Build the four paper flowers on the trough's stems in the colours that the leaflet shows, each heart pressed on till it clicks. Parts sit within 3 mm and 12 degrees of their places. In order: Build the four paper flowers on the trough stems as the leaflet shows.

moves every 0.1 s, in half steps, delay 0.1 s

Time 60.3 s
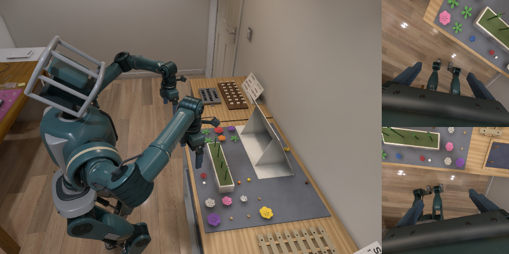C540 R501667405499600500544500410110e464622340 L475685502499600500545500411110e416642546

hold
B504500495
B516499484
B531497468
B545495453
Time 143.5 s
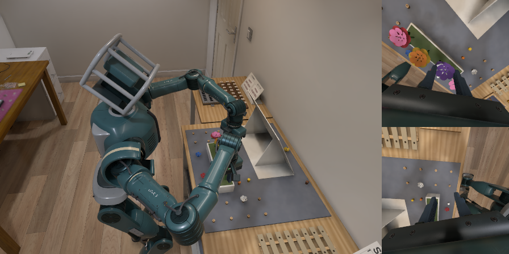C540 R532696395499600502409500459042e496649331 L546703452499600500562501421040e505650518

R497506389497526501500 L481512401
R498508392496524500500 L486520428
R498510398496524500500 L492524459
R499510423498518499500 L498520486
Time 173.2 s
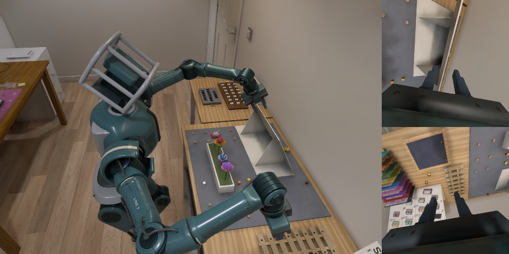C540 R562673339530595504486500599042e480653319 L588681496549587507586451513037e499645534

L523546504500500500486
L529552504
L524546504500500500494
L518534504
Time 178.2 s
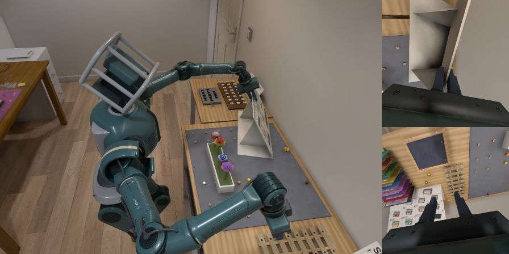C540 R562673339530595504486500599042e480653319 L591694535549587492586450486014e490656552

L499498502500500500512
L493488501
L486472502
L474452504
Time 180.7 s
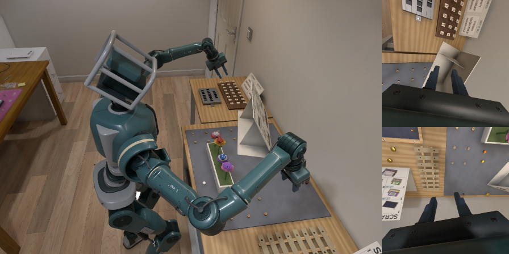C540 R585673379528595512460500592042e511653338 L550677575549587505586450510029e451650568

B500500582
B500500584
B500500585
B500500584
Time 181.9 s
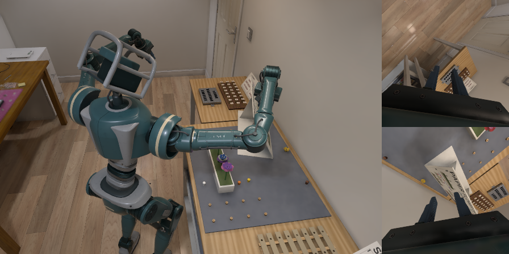C540 R589673496514595527411500545042e558653415 L437677624535587535560450563029e367650556

B500500537
B500500527
B500500518
B500500509
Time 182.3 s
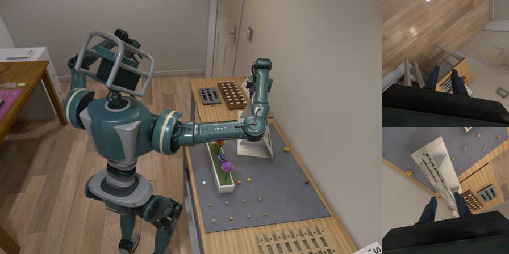C540 R583673512511595528407500536042e561653430 L419676624531587539554450568029e355650549

hold
hold
R515500496502506501500
R535500491503512499500
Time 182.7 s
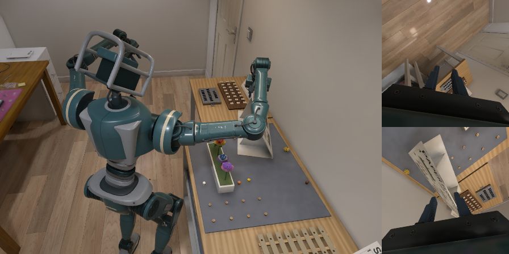C540 R583673513511595528406500535042e561653432 L418676624531587539553450569029e353650547

R562504484505522498500
R583510476509530495500
R595522470509536495500
R596532471507536494500
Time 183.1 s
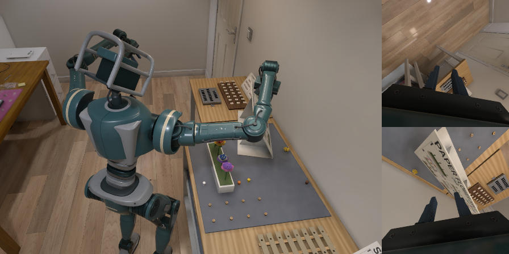C540 R597674509518594530414500551042e561654430 L418676624531587539553450569029e353650547

R592546471507536494500
R586558470507536494500
R578570472505534494500
R571578475505532494500
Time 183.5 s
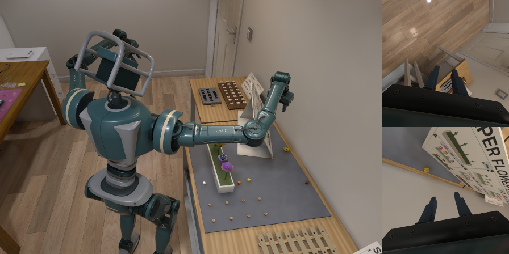C540 R615684503529592528430500571042e561657427 L418676624531587539553450569029e353650547

R561584477505528494500
R554592478502526495500
R547598479502522496500
R542600484502518496500
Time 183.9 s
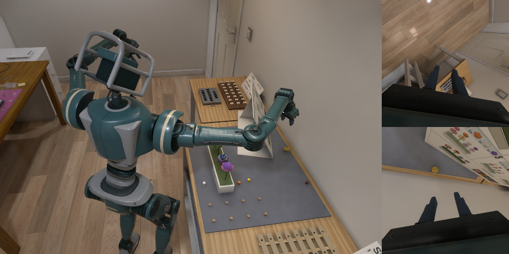C540 R628703498538590524445501584042e561661426 L418676624531587539553450569029e353650547

R536604488502514496500
R530606492501512498500e503512519
R523606493501508498500e503514523
R518598495501506498500e502518529
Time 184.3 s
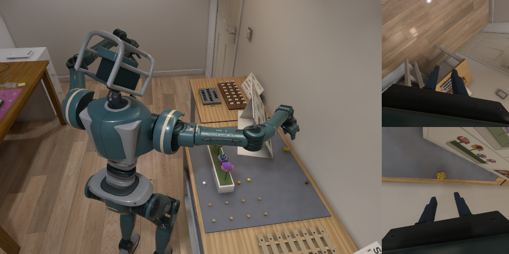C540 R634722495541589520453501588042e562664429 L418676624531587539553450569029e353649547

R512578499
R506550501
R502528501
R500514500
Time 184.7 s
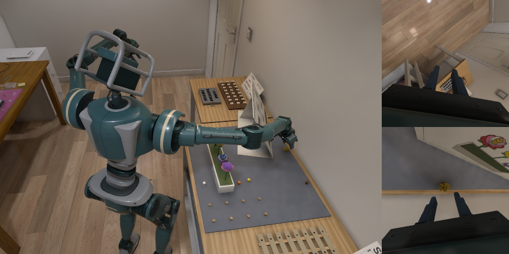C540 R637738495542588520456501590042e562668434 L418676624530587539553450569029e353649547

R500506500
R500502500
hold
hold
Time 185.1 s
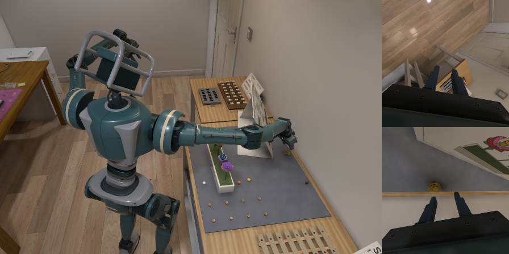C540 R637740494542588520456501590042e562669435 L418676624531587539553450569029e353649547

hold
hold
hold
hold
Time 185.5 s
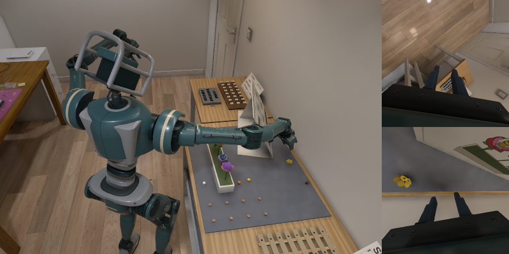C540 R637740494542588520456501590042e562669435 L418676624531587539553450569029e353649547

R499498488501500503500
R497496472499500506500
R493492447496500509500
R491490428492498512500
R489492418492498514500
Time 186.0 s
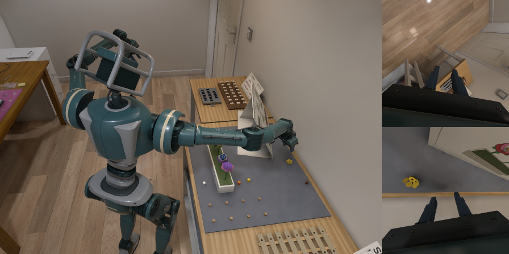C540 R637740489539590519456501590042e562668430 L418676624531587539553450569029e353649547

R488498420493498515500
R490504439495500511500
R496510461497500507500
R498510484
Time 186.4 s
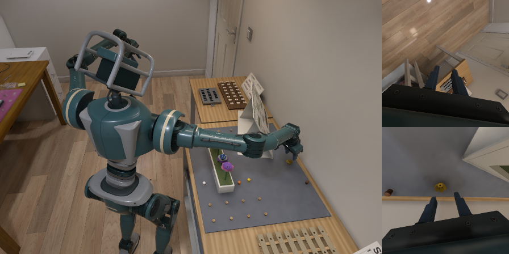C540 R634739473531594515455501589042e560667420 L418676624531587539553450569029e353649547

R500510496
R500506500
R500504500
hold
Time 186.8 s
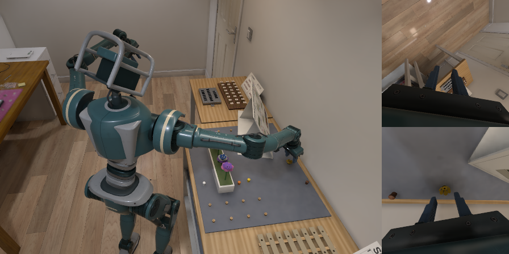C540 R634741471529595514455501589042e560667420 L418676624531587539553450569029e353649547

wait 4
R499500502
hold
hold
hold
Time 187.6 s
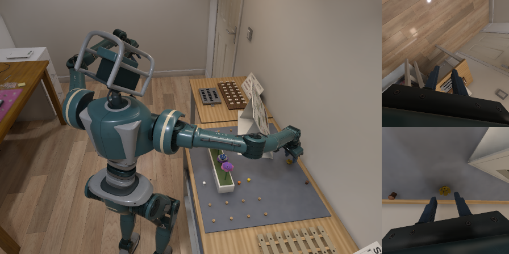C540 R634741471529595514455501589042e560667420 L418676624531587539553450569029e353649547

R499514502
R499526502499502502500
R499530502
R500526500
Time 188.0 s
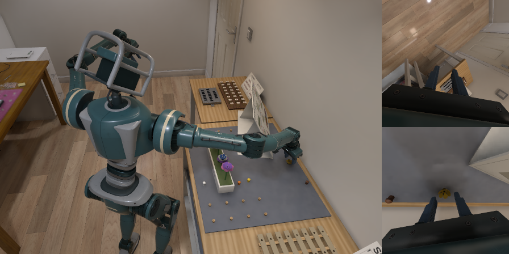C540 R634744471528595514455501589042e561668421 L418676624531587539553450569029e353649547

R500516500
R500508500
hold
hold
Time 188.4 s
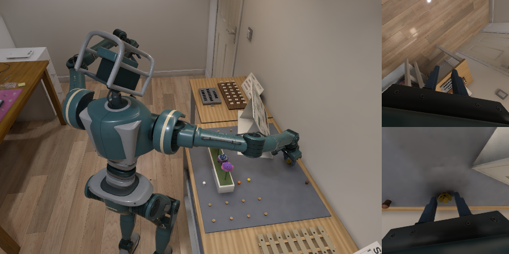C540 R634747472528595514455501589042e561669423 L418676624531587539553450569029e353649547

R500500500500500500484
hold
hold
hold
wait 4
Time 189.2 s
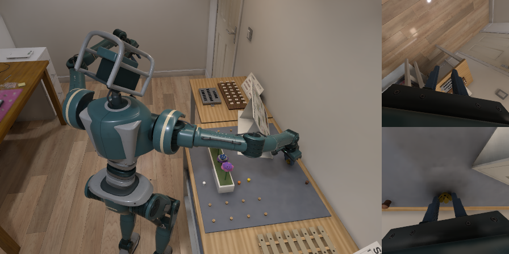C540 R634747472528595514455501589030e561669423 L418676624531587539553450569029e353649547

hold
hold
R500484500
R499464502
R499434506
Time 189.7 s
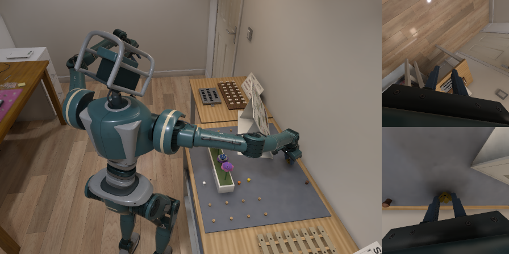C540 R634746472528595514455501589029e561668423 L418676624530587539553450569029e353649547

R498410514500496500500
R493396525500494500500
R490396533500492500500
R485398539500488500500
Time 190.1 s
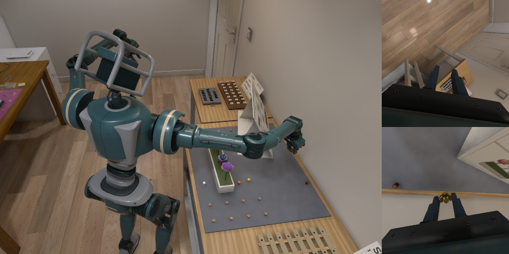C540 R633729475528595514453500588029e560666419 L418676624531587539553450569029e353649547

R480400546500486500500
R473404549500484500500
R469408550500482500500
R462410551498480499500e502478525
